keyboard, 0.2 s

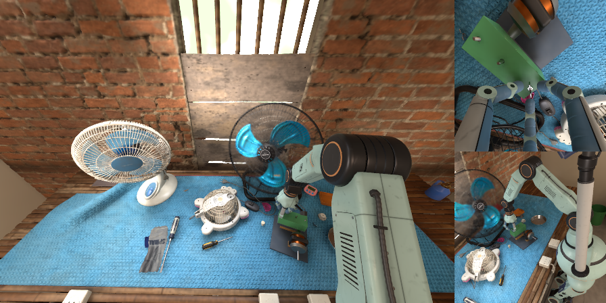R 285 713 434, 0 100 0, -100 0 6, 29, tips 0 -21 146, 19 11 146, -21 12 146. Base. Camera 1569, 0 60 80, 100 0 0

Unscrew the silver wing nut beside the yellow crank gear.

> s1 e24 middle 4 -2 1
